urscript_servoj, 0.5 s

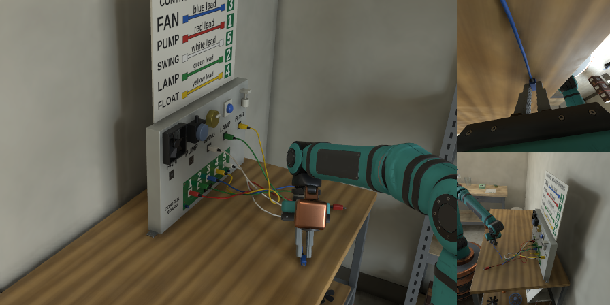R joints 27 1 112 10 96 -161, 499 -184 23, -34 37 -87, -75 -67 0, 12. Base. Camera -67 721 778, 61 -67 -43, -72 -69 4
servoj([0.4794, 0.0092, 1.9490, 0.1771, 1.6754, -2.8033])
rq_move(227)
set_base([0.000, 0.000, 0.0000])

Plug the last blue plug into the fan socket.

servoj([0.4761, -0.0013, 1.9139, 0.2563, 1.6788, -2.6326])
rq_move(230)
set_base([0.000, 0.000, 0.0002])
